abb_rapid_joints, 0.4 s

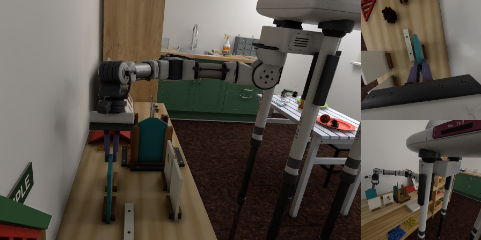R joints 15 86 -83 77 -86 79 -28, 796 316 160, 0 32 -95, 100 0 0, 8. Torso joints 679. Base. Camera 772 977 528, -21 -91 -35, -98 18 11
MoveAbsJ [14.5,86.2,-83.4,77.0,-86.3,78.8,-28.3], vmax, fine, tool0;
g_MoveTo 8.3;
Set_torso [679.4];
Set_base [0.0,0.0,0.0];

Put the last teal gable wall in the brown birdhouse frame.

MoveAbsJ [14.4,88.2,-82.1,76.8,-84.8,80.5,-28.0], vmax, fine, tool0;
g_MoveTo 0.1;
Set_base [0.0,-0.1,0.0];
